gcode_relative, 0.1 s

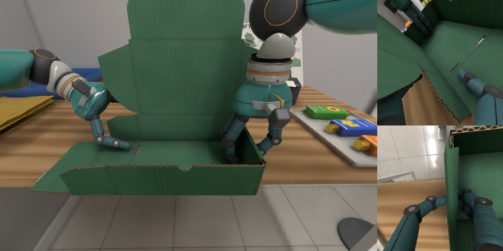R 454 -125 27, 0 -4 -100, 3 100 -4, 10, tips 0 5 135, 12 32 149, -12 33 148. L 526 120 40, -18 -81 -55, -63 53 -57, 68, tips 0 42 143, 12 -43 145, -12 -43 145. Base. Head 0 30. Camera 198 -1 240, 87 0 -50, 0 -100 0

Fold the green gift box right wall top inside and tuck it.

T1 G91 G1 X0.0 Y0.0 Z0.0 A0.0 B0.0 C0.0 S0.0
T2 G91 G1 X0.0 Y0.0 Z0.0 A0.0 B0.0 C0.0 S82.2
